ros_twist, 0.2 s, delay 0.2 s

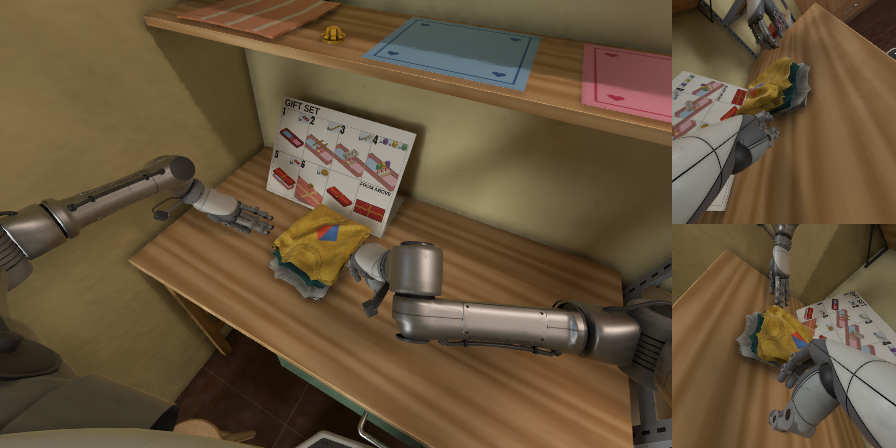R 481 49 99, 8 -10 -99, 66 75 -2, 40, tips 14 22 134, 25 79 135, 7 79 135, -11 79 132. L 579 457 39, 14 7 -99, -21 98 4, 37, tips 30 -105 101, 29 -154 105, 4 -161 116, -19 -156 105. Base. Head 16 49. Camera 131 24 696, 63 18 -75, 28 -96 0

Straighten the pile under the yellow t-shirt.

right_twist: {linear: {x: -0.009, y: -0.074, z: -0.076}, angular: {x: -0.05, y: -0.07, z: -0.07}}
right_gripper: {position: 0.040}
right_thumb: {thumb_x: 0.000, thumb_y: 0.000, thumb_z: 0.000}
right_index: {index_x: 0.000, index_y: 0.000, index_z: 0.000}
right_middle: {middle_x: 0.000, middle_y: 0.000, middle_z: 0.000}
right_ring: {ring_x: 0.000, ring_y: 0.000, ring_z: 0.000}
left_twist: {linear: {x: 0.052, y: -0.021, z: -0.029}, angular: {x: -0.01, y: -0.01, z: -0.16}}
left_gripper: {position: 0.036}
left_thumb: {thumb_x: 0.000, thumb_y: 0.000, thumb_z: 0.000}
left_index: {index_x: 0.000, index_y: 0.000, index_z: 0.000}
left_middle: {middle_x: 0.000, middle_y: 0.020, middle_z: 0.019}
left_ring: {ring_x: 0.000, ring_y: 0.000, ring_z: 0.000}
cmd_vel: {linear: {x: 0.000, y: 0.000}, angular: {z: 0.00}}
head: {pan: 0.00, tilt: 0.00}
